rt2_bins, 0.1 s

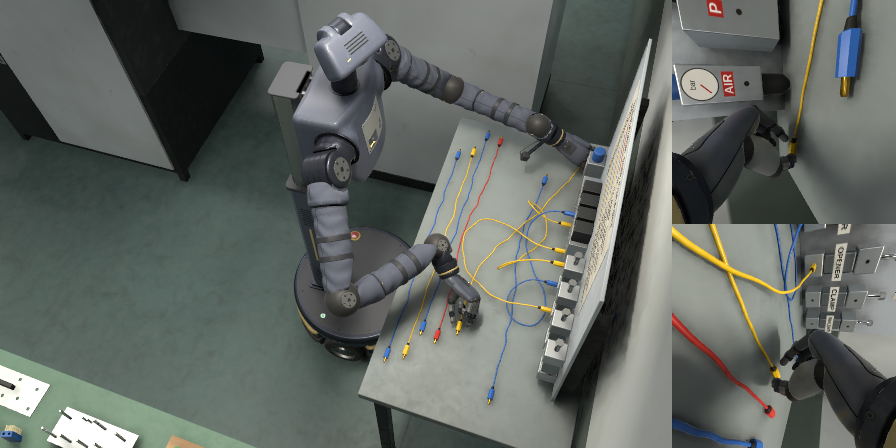R 473 -356 22, 0 -71 -71, 100 0 0, 12, tips 15 28 125, 15 66 125, 7 44 74, -10 40 66, -21 39 59. L 711 311 22, 44 56 -71, -78 62 0, 11, tips 16 -28 124, 16 -65 126, 6 -44 74, -10 -40 66, -21 -39 60. Base. Camera 582 -1163 1689, -27 50 -82, 94 34 -11

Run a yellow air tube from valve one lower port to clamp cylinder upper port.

0 128 128 126 128 128 128 223 128 128 128 128 128 128 128 128 128 128 128 128 128 128 128 128 128 126 128 128 128 226 128 128 128 128 128 128 128 128 128 128 128 128 128 128 128 128 128 128
